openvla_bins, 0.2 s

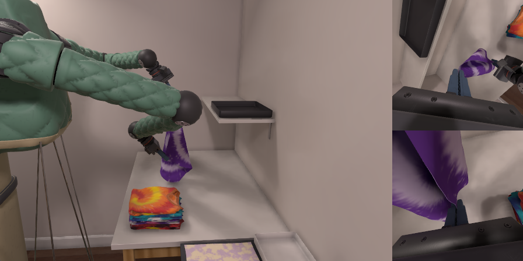R -153 140 1432, 64 68 35, 22 27 -94, 2. L -116 -177 1384, 54 77 33, -78 61 -16, 2. Base. Camera 1472, 2 -96 -27

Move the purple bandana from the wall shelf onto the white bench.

128 128 128 128 128 128 0 128 128 128 128 128 128 7 128 128 128
